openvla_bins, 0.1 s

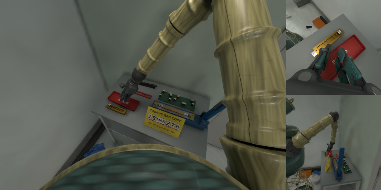R -136 20 806, -50 63 60, -18 -75 64, 24. Base. Head -2 49. Camera 731, 0 -65 -76

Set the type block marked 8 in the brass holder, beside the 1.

140 127 128 128 119 117 54 128 128 128 128 128
